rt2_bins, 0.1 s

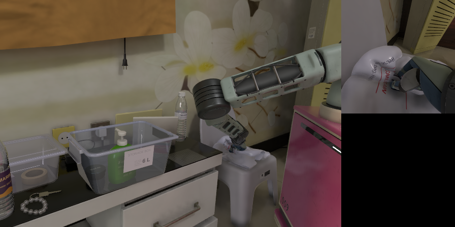R 523 -580 286, 32 -39 -86, -78 -62 -1, 0, tips 15 28 105, 14 43 105, 5 37 54, -8 34 49, -18 33 44. Camera 756 724 809, 9 -96 -25, -99 -10 4

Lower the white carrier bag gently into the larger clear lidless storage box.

0 128 128 131 128 128 129 254 128 128 128 128 128 128 128 128 128 128 128 128 128 128 128
